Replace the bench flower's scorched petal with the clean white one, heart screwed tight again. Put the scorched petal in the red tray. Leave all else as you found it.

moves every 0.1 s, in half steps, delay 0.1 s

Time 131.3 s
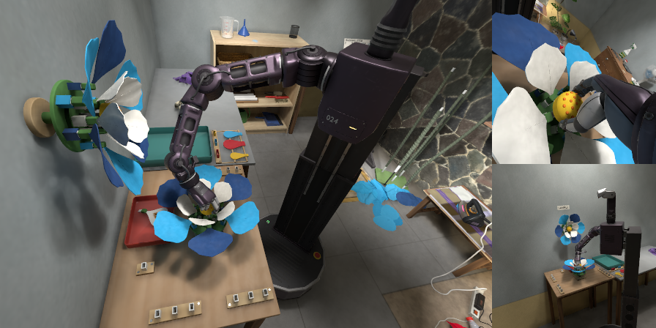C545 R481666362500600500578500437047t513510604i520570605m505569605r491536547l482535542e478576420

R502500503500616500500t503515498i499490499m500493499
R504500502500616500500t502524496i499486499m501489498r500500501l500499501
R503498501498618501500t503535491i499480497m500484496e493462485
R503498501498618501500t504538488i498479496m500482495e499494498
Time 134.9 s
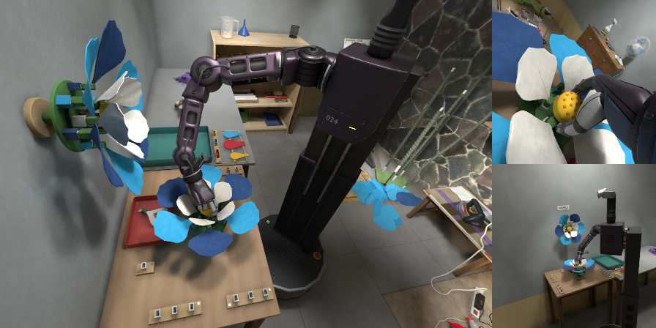C545 R481666362500600499577500437060t513503604i520576605m505576606r491534555l482533550e478574417

R503498498502382499500
R505498497500382500500
R505498497501382502500
R504496500501380502500e524494416
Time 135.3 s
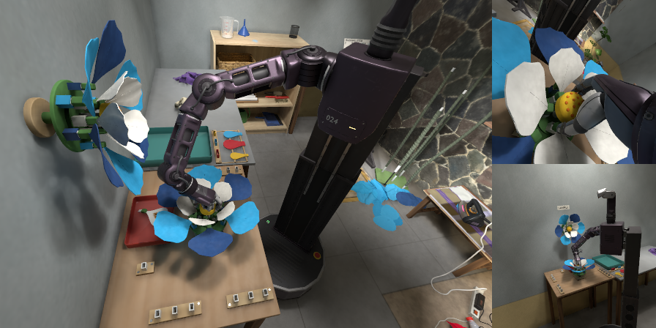C545 R481667363500600499597500522060t513503604i520576605m505576606r491534555l482533550e483580396

R504496500501380502500
R504498500500380500500
R506498498500380500500
R504498500501382502500
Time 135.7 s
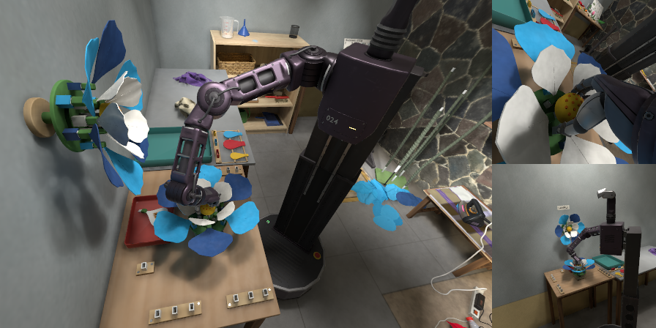C545 R481667362500600499558501581060t513503604i520576605m505576606r491534555l482533550e486577386

R504498500501384502500
R504500500501382502500
R503498501501382502500
R504498502500382500500e496474500
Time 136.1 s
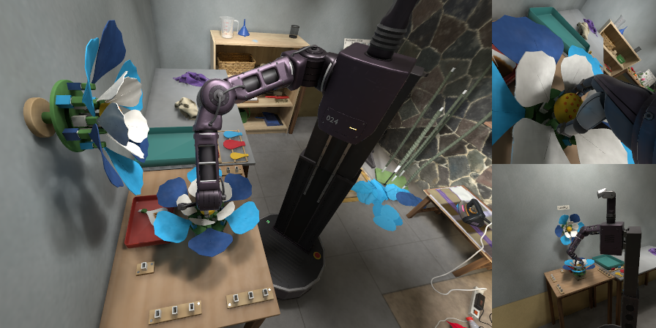C545 R481667362500600500480500598060t513503604i520576605m505576606r491534555l482533550e487572381

R504498502500382500500e487478518
R501498502498382501500e481492534
R502498499498388501500t499506500i500495500m500494500e474498552
R503498501498412501500m500490500e477506553
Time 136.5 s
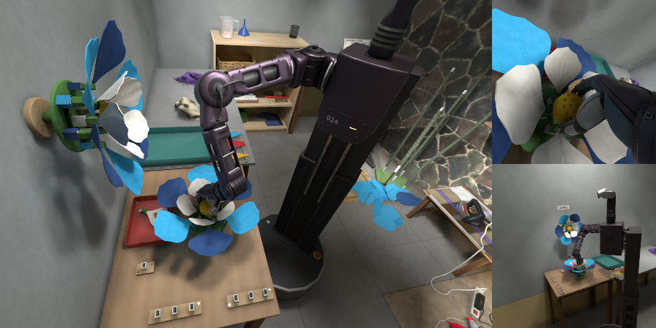C545 R481666363500600500410500544060t513503604i520575605m505576606r491534555l482533550e484567386

R503500501498442501500i500495500m500495500e484506541
R502500499498472501500t500500501i500495500m500495500
Rt500501500i500499500m500499499
Rt501516499i500493500m500492498r500500499l501500499
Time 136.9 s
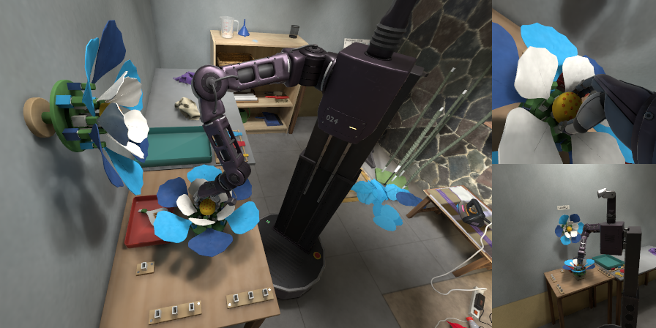C545 R482667363500600500400500509051t513507605i520571605m505570606r491534555l482533550e482568391

Rt502531494i499486499m500485496r500500497l501500498
Rt503541488i498479497m500479494
R502498499500514500500i498479496l501500498
R501498497500534500500t504540487i498478495m500478493r500500498l500500498
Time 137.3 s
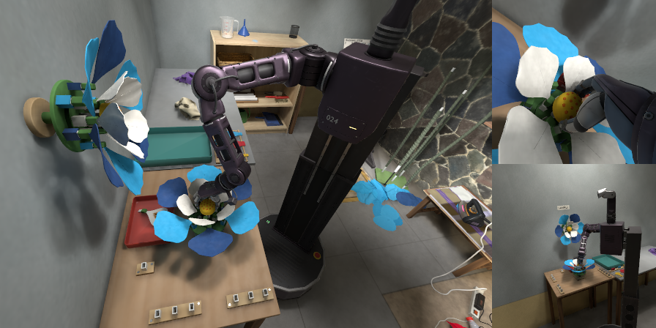C545 R482667363500600500400500509046t512510605i520569606m504568605r492534553l482533548e482568391

R501498497500564500500t504538488i498479496m500479494r500500498
R501498497500594500500t505533491i499483497m501483495r500500498l500500498
R502498499500614500500t505526495i499487498m501487497r500500498e514522477
R500498500500620500500t505519497i499491499m501490498r500500498l501501498e515514471
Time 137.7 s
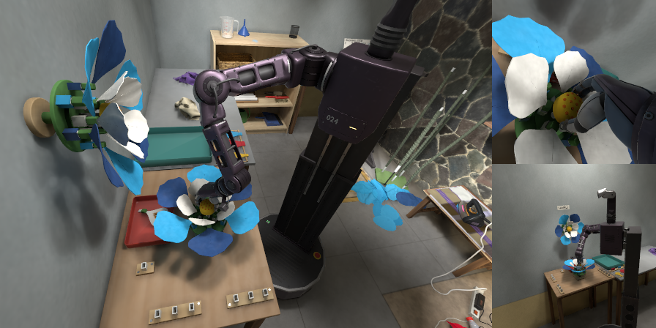C545 R482667363500600500416500555046t510509604i520568605m505568605r492533551l482533546e484572387

R499498498500620500500t504514499i498494500m500492499r500500498e516506469
R499498498500622500500t504511499i499495499m500494499r500501498l500501498
R499498498499620498500t504513499m500493499e506518491
R499500498499620498500t505518498i499491499m500490498
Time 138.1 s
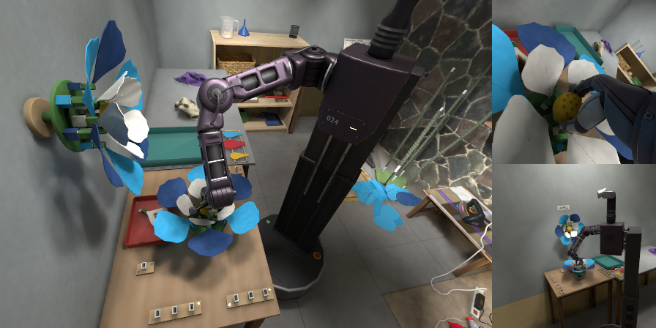C545 R482667363500600500483500599048t511508604i520569605m505568605r492534549l482534544e487575383

R497498499500620500500t506529494i498487498m500486496r500501499l500501500
R497498499500622500500t507536491i498482498m500481495e493520530
R497498502500620500500i498482497r500501499l500501500
R497498502499620503500i499481497r500501499
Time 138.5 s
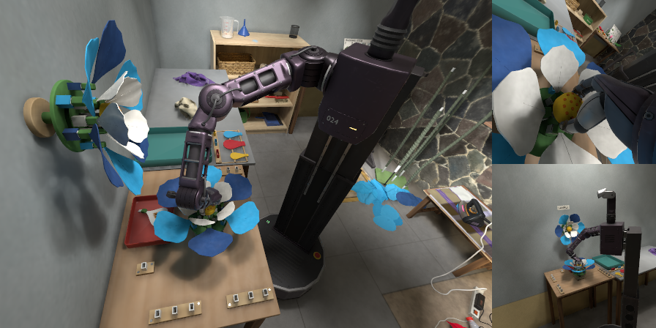C545 R482667362501600500552500586046t511509604i520569605m504568605r492535548l482535543e486579386

R498500504501620502500t505532492i499482497m501482495
R498500504500622500500t505528494i499485498m501484496
R499498506500620500500t504523496i498487499m501487497
R499498506500622500500t504519497i498489499m500489498
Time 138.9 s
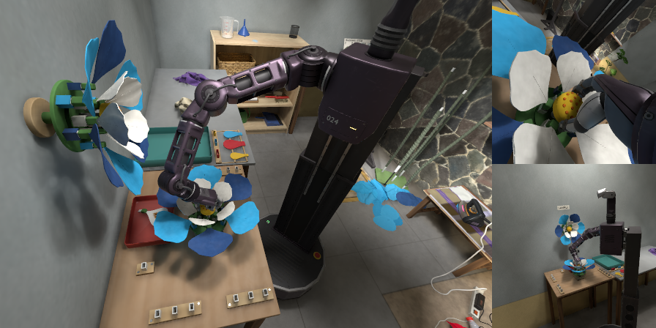C545 R482667362501600500599499511046t512510605i520569605m505568605r492536547l482535543e481580402

R500500507500622500500t504517498i498490499m500490498
R500500507500622500500t504516498
R502500506501622502500t504518498i499488499m501488498
R502500506501622502500t504524495i499485498m501485496
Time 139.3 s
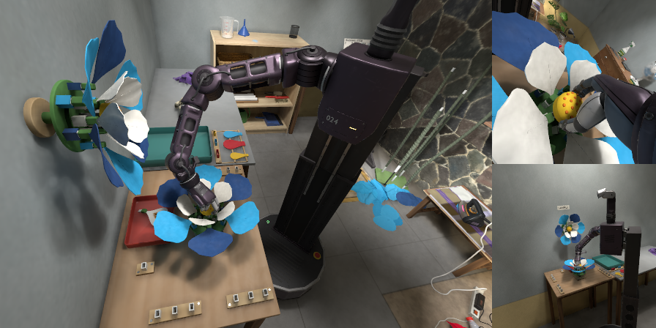C545 R481667362500600500582500443047t513509604i519570605m504569606r492536547l482535543e479577417

R505500504500620500500t504530493i499482497m501482495
R507498503497622499500t504533492i498481497m500481495
R506498501497620499500e494468487
R506498501500622500500t504532492i498483497m500483495e501506502
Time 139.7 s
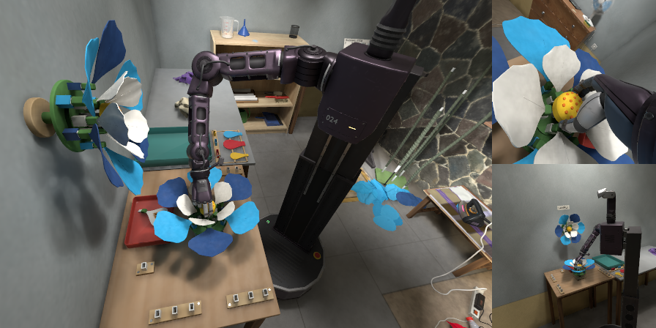C545 R481667362500600499515499401046t513509605i520569605m505568605r492536547l482535543e478570425

R507498503503620501500t504529494i498486498m501486497e508540516
R507498503502620499500t503526495i499489498m501489497e513562513
R504500502502622499500t504522497i499490499m501490498
R506500501502620499500t504520497i499491499m501490498
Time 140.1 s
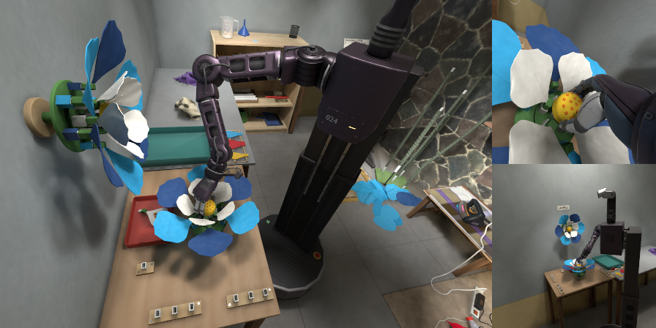C545 R481667362500600499437499422047t512509605i520568605m505567606r492536547l482535543e479576425

R504500500502612499500t503518498m500490498e509538437
R506500498502600499500e507520426
R508500497502590499500e503482398
R505500497500576500500t501508500i499496500m500496500e502462396
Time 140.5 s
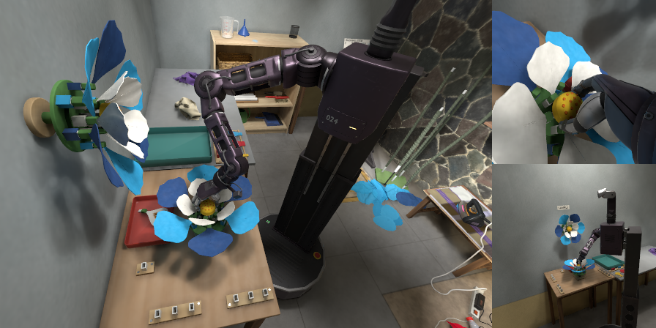C545 R481667363501600500401500487047t513508605i520569605m504568606r492536547l482535543e480583415

R502498496501556502500t500499500i501500500m501500500e505464419
R502498499501534502500t501497500i500502500m501502500
R502498499500516500500t502496500i500504500m501504500e503490479
Rt502494500i499507500m500507500r500499502l500500501
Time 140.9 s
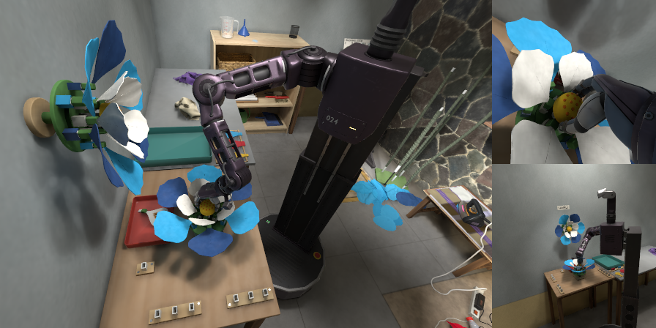C545 R482667362500600499404500528052t512506605i520571605m505571606r492536547l482535543e481578399

Ri500505500m500506499r500498505l501498503
Rt500498500i500502500m500503499r500500504l500499503
R503500501501494502500r500499503l500498504
R503500501500472500500r500500502l500499503
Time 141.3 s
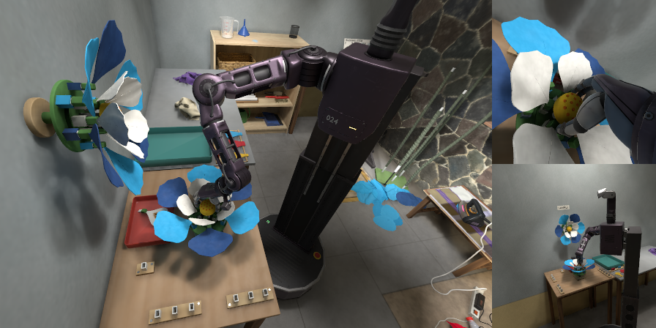C545 R482667362500600499404500529062t513502605i520576605m505576605r492534551l482534546e481577398

R503500501502444499500t500501500l500499503
R504498502502416499500r500500502e486496564
R504498502500394500500e486508604
R502500503497384499500r500500502l501500501e491512627
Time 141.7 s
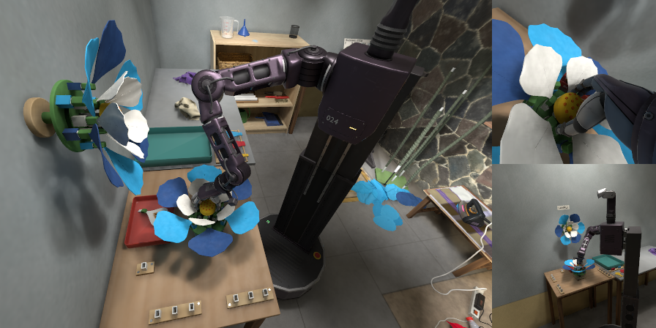C545 R482667362501600500400501496061t513502605i520576605m505576605r492534553l482533549e480576404

R500498504498382501500e500508626
R501498502498382501500
R500498500498382501500r500500501e503482567
R501498497498382501500
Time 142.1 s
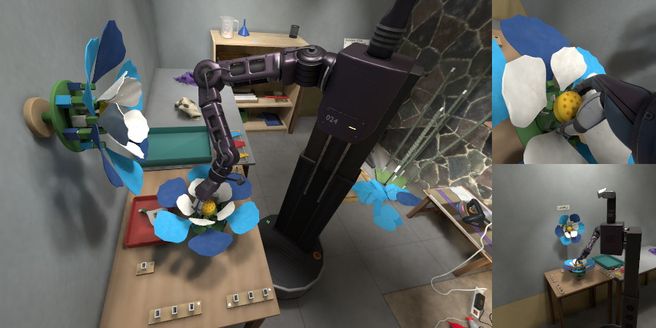C545 R482668363500600501433501426061t513503605i520576605m505576605r492534555l482533550e479577426

R499498498497382499500
R499496498497382499500
R499496498499384498500e491478442
R501496497500382500500e497502443
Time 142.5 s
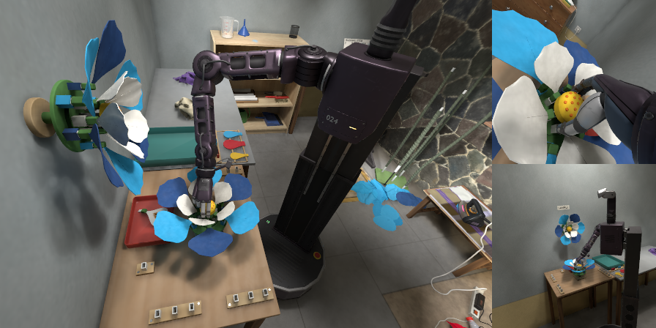C545 R482668363500600499508499400061t513503605i520576605m505576605r492534555l482533550e478571426

R502500499503382501500e504528455
R501500502503382501500
R500500504503386501500
R503498501500382500500e516534425
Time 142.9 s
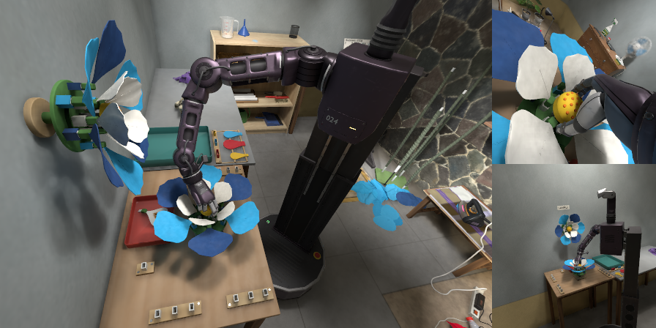C545 R481667363500600499578500437061t513503605i520576605m505576605r492534555l482533550e478574415

R505498497500382500500
R505500497503382501500
R505498497501384502500
R505498497500382500500e526500422
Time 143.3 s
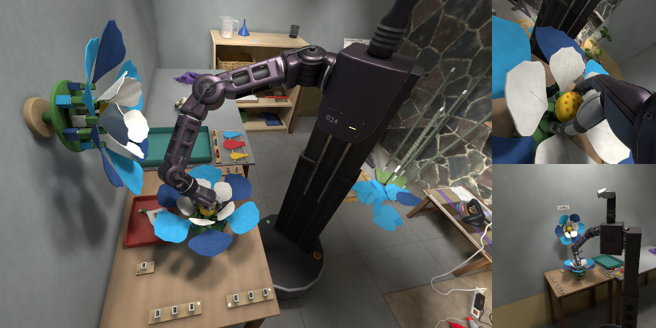C545 R481667363500600499599500512061t513503605i520576605m505576605r492534555l482533550e482580400

R504498500500382500500
R504498500501382502500
R504498500501384502500
R504498500500382500500e511468462
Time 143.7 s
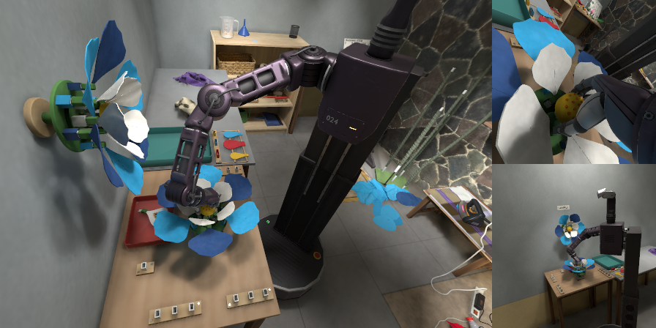C545 R481667362500600499560500580061t513503605i520576605m505576605r492534555l482533550e486579387

R504498500500384500500
R504498500501384502500
R504498500501384502500
R503498501500384500500e496476500
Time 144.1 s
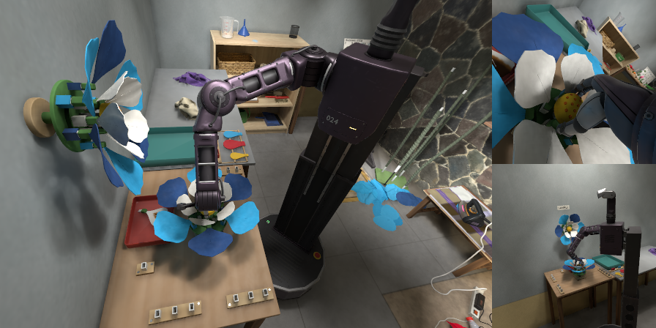C545 R481667362500600500483500598061t513503605i520576605m505576605r492534555l482533550e488572380

R504498502500384500500e485486524
R504500502498382501500e481494534
R503500501498394501500t500508500i500492500m500495500e480496539
R503498498498420501500t500510500i500490500e481500541
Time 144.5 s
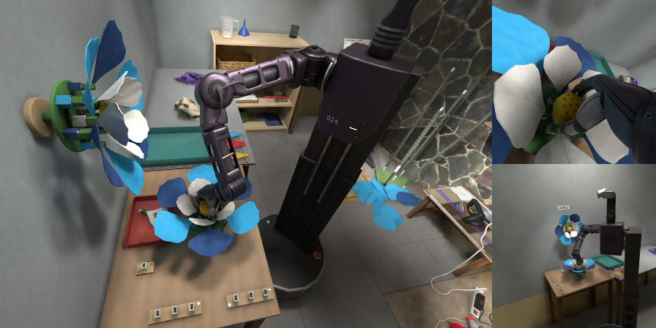C545 R482667363500600500416500555061t513503605i520576605m505576605r492534555l482533550e486569383

R502498499498450501500t499504500i500496500m500495500
R502498499498476501500t499498500i500501500m500495500
Rm500495500
Rt500502500i500499500m500499500
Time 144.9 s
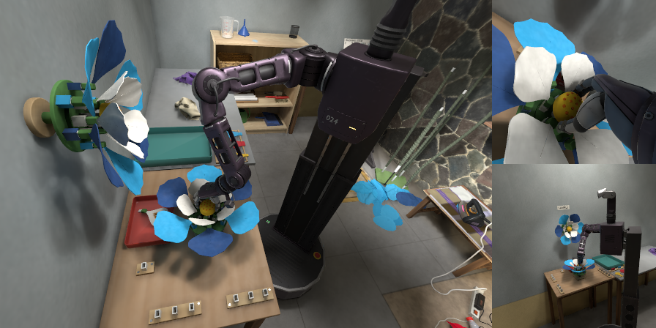C545 R482667363500600500401500517051t513507605i520571605m505571605r492534555l482533550e483568389

Rt501519498i499490499m500492499r500500499l500500499
Rt502534493i499483498m500485497r500500497l500500498
Rt503540488i498480496m500480494
R502498499500516500500l501500498
R501498497500540500500t504539487i498477496m500478494r500500498l501500498
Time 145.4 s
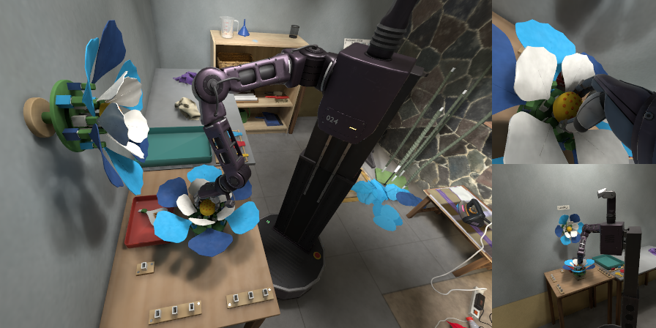C545 R482667363500600499401500517046t512510605i520569605m505569605r492534553l482533548e483568389

R499498498500572500500t504537488i498479496m500480494r500500498
R499498498500598500500t504533491i498482497m500483496r500500498l500500498
R502498499500614500500t504526495i498487498m500487497r499500498l500500498
R502498499500618500500t505520497i499491499m500491498r499500498e513520480
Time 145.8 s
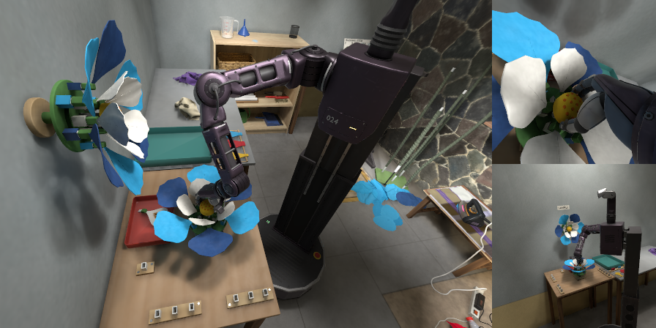C545 R482667362500600499417500556046t511509604i520568605m505568605r492534551l483533546e484571387

R500498500500618500500t505514499i499493500m500493499r500500498l500500498e514510477
R499498498500620500500t504511499i499495500m500495499r500501498l500501498e511512484
R499498498500618500500l500501499
R499500498499620498500t504518498i499492499m501492498
